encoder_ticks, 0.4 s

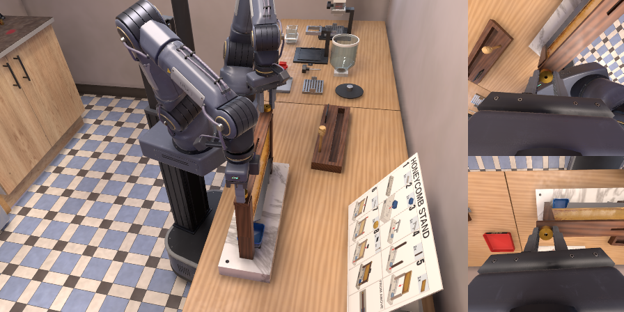R joints 14 8 -9 97 -18 68 -36, 384 -411 320, 0 0 -100, -34 94 0, 27. L joints -56 26 -3 105 -12 65 23, 288 -55 322, 0 0 -100, -60 -80 0, 27. Torso joints 577. Base. Camera 696 -938 981, -39 64 -66, 88 47 -6
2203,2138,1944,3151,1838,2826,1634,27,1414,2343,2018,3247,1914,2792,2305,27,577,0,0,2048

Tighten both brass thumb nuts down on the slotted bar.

2161,2139,1898,3152,1842,2822,2207,19,1510,2343,2143,3248,1862,2802,1785,19,577,0,0,2048
